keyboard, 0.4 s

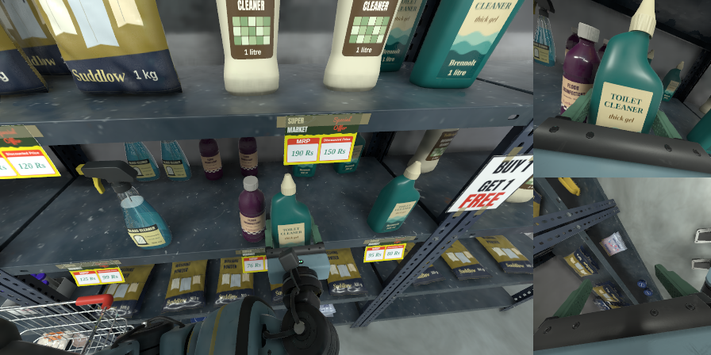R 358 721 35, -11 85 52, -24 48 -84, 110. L 53 371 288, -5 3 100, 99 -9 6, 86. Base. Head 10 39. Camera 1370, 0 63 78, 100 0 0

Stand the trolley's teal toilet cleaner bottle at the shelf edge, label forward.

L> d69 r1 w42 i7 q1 j3 x20
